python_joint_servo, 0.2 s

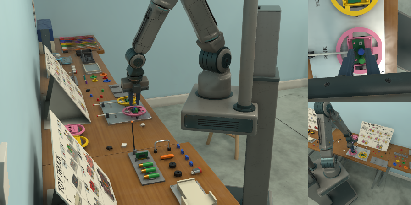R joints -59 24 -33 135 -7 24 94, 394 125 64, 14 -23 -96, -86 -51 0, 19. Torso joints 471. Base. Camera -94 1601 674, 24 -90 -37, -97 -25 -3
arm.servo_j([-1.030, 0.425, -0.569, 2.351, -0.119, 0.416, 1.647])
arm.gripper.move(0.019)
torso.move(0.471)
base.move(0.000, 0.000, 0.000)

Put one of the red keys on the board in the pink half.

arm.servo_j([-0.874, 0.426, -0.506, 2.291, -0.075, 0.442, 1.512])
arm.gripper.move(0.022)
